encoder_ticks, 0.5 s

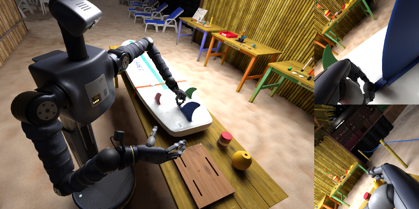R joints 13 13 -2 132 -127 62 -111, 488 -69 453, 15 98 -10, 99 -15 -1, 96, tips 15 -12 123, 21 106 124, 4 106 125, -13 107 122, -28 104 102. L joints 3 92 -42 109 28 -44 96, 407 536 142, 0 0 -100, -77 -63 0, 10, tips 15 -30 124, 15 -65 125, 6 -44 66, -9 -40 58, -21 -40 53. Torso joints 784. Base. Camera 555 -428 895, -25 73 -64, 91 40 9
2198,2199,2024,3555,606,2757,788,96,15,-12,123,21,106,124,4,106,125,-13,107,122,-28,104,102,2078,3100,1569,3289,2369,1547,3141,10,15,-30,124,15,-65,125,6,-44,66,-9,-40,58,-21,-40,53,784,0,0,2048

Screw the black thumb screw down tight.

2199,2200,2025,3553,608,2756,787,96,15,-12,123,21,106,124,4,106,125,-13,107,122,-28,104,102,2040,3147,1557,3243,2383,1784,2958,0,20,-70,102,24,-22,101,6,-45,63,-10,-41,57,-21,-41,52,784,0,0,2048
